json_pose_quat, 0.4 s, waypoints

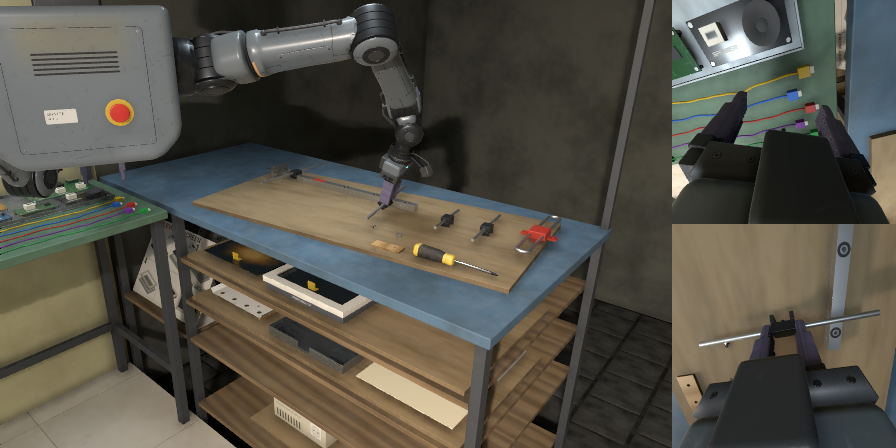R 131 -719 72, 30 9 -95, 59 -80 11, 31. L 568 12 91, 0 0 -100, 0 -100 0, 94. Base. Camera -1134 -53 568, 86 -35 -38, -37 -93 0
{"right": {"position": [0.131, -0.719, 0.072], "rotation": [0.006, 0.935, 0.317, 0.159], "gripper": 0.031}, "left": {"position": [0.568, 0.012, 0.091], "rotation": [0.000, -1.000, 0.000, 0.000], "gripper": 0.094}, "base": [0.000, 0.000, 0.000]}

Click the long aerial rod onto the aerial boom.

{"right": {"position": [0.131, -0.649, 0.074], "rotation": [0.069, 0.931, 0.321, -0.157], "gripper": 0.000}, "left": {"position": [0.568, 0.013, 0.091]}}
